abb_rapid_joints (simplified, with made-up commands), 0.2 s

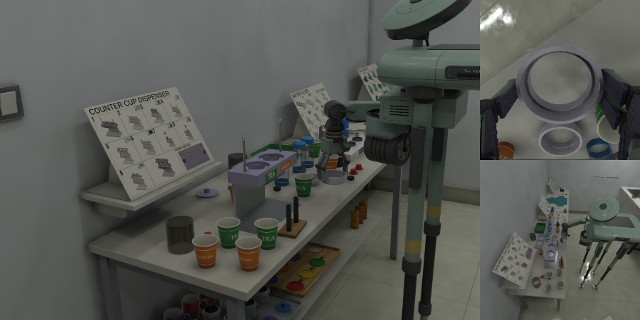R joints 106 95 -79 142 -79 93 -111, 470 -165 83, 1 0 -100, 53 85 0, 94. Torso joints 607. Base. Camera -186 1445 682, 53 -80 -29, -84 -54 -4
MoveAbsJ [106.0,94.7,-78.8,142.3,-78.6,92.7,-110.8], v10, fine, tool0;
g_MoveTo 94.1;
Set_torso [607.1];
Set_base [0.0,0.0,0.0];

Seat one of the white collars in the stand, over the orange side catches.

MoveAbsJ [103.8,99.4,-70.0,143.0,-68.4,93.9,-97.7], v300, fine, tool0;
g_MoveTo 79.9;
